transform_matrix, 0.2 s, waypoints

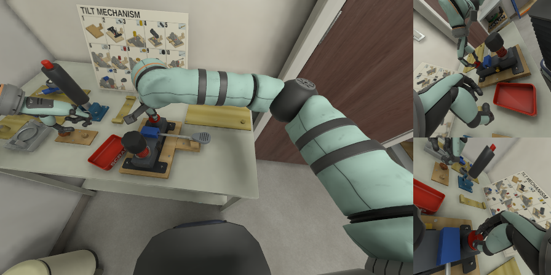R 531 127 88, 0 1 -100, 84 54 1, 8, tips 13 30 103, 19 50 105, 5 51 104. L 479 319 111, 0 0 -100, -39 92 0, 10, tips 14 -23 90, 15 -56 91, 5 -36 62. Base. Head -6 42. Camera 212 -7 441, 53 -8 -85, -10 -99 3
right matrix: -0.540 0.841 0.004 0.531 0.841 0.540 0.005 0.127 0.002 0.007 -1.000 0.088; gripper: 0.008; thumb: 0.013 0.030 0.103; index: 0.019 0.050 0.105; middle: 0.005 0.051 0.104
left matrix: -0.921 -0.389 0.004 0.479 -0.389 0.921 0.004 0.319 -0.005 0.002 -1.000 0.111; gripper: 0.010; thumb: 0.014 -0.023 0.090; index: 0.015 -0.056 0.091; middle: 0.005 -0.036 0.062
base: 0.000 0.000 0.000
head: -0.106 0.733

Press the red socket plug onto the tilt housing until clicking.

right matrix: -0.540 0.842 -0.004 0.531 0.842 0.540 -0.003 0.126 -0.001 -0.005 -1.000 0.075; gripper: 0.000; thumb: 0.014 0.041 0.099; index: 0.018 0.044 0.103; middle: 0.005 0.046 0.102
left matrix: -0.921 -0.389 0.002 0.481 -0.389 0.921 0.004 0.319 -0.003 0.003 -1.000 0.111; thumb: 0.015 -0.022 0.090
head: -0.105 0.733
